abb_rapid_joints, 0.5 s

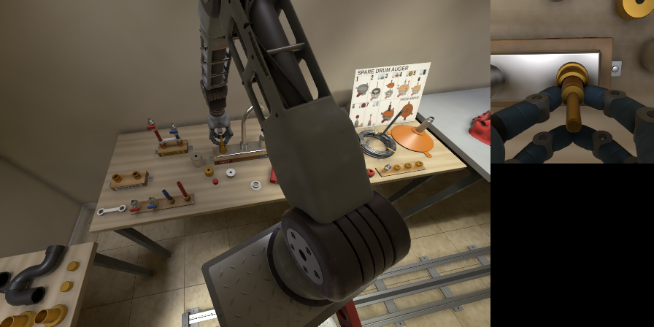R joints 2 52 100 0 29 -75, 773 -22 106, -1 0 -100, 29 96 0, 14, tips 19 -14 147, 18 16 147, -18 6 143, -18 -6 143. Torso joints 538. Base. Head -28 54. Camera 199 156 721, 53 -27 -81, -46 -89 0
MoveAbsJ [2.1,51.8,100.0,-0.3,28.5,-75.0], vmax, fine, tool0;
g_MoveTo 14.1;
Set_thumb [18.5,-14.1,146.9];
Set_index [18.4,16.0,147.0];
Set_middle [-18.4,5.8,143.4];
Set_ring [-18.4,-6.0,143.4];
Set_torso [537.9];
Set_base [0.0,0.0,0.0];
Set_head [-27.6,53.6];

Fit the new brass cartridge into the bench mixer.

MoveAbsJ [2.1,53.2,99.6,-0.4,27.5,-75.0], vmax, fine, tool0;
g_MoveTo 0.3;
Set_thumb [18.5,-1.3,141.8];
Set_index [18.4,-3.3,139.3];
Set_middle [-18.4,-1.9,139.9];
Set_ring [-18.4,0.7,140.6];
Set_base [0.0,-0.3,0.0];
Set_head [-27.7,53.6];
